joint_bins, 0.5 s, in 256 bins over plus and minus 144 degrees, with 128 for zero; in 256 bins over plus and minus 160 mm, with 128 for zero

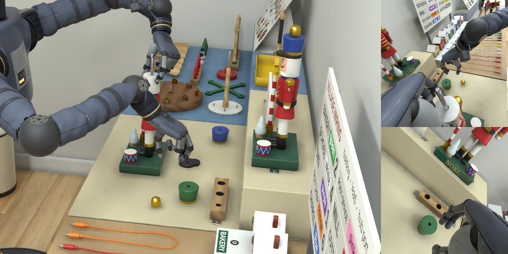R joints 79 49 -79 108 53 -75 59, 583 -191 143, 0 0 -100, 100 3 0, 37, tips 16 21 125, 24 73 126, 7 73 125, -10 40 66, -21 39 60. L joints 106 39 -93 97 120 -55 11, 504 24 287, -30 -26 -92, -63 77 -1, 31, tips 14 -13 124, 15 -74 125, 6 -45 63, -10 -43 56, -22 -42 51. Torso joints 649. Base. Camera 668 -1728 953, -2 90 -42, 100 5 5

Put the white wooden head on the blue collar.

128 128 128 128 128 128 128 101 128 128 128 128 128 128 128 128 128 128 128 128 128 128 128 127 127 129 126 129 126 124 113 128 137 128 128 115 128 128 129 132 128 128 130 128 130 131 128 128 128 128
